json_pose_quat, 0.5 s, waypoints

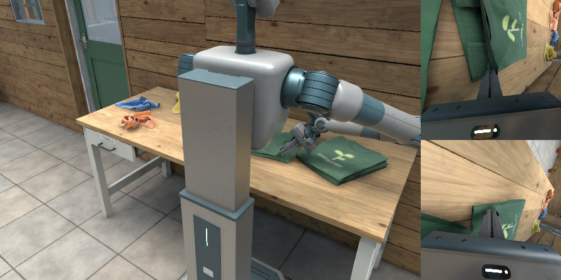R 419 -1 846, -5 67 -74, -5 74 67, 2. L 656 18 846, -4 67 -74, -5 74 67, 2. Base. Camera -864 -551 1648, 70 53 -47, 59 -81 -3
{"right": {"position": [0.419, -0.001, 0.846], "rotation": [0.012, 0.033, -0.932, -0.361], "gripper": 0.002}, "left": {"position": [0.656, 0.018, 0.846], "rotation": [0.009, 0.032, -0.933, -0.359], "gripper": 0.002}, "base": [0.000, 0.000, 0.000]}

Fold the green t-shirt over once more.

{"right": {"position": [0.420, -0.002, 0.845], "rotation": [0.012, 0.033, -0.932, -0.360], "gripper": 0.001}, "left": {"position": [0.657, 0.018, 0.845], "rotation": [0.008, 0.031, -0.933, -0.359], "gripper": 0.000}}
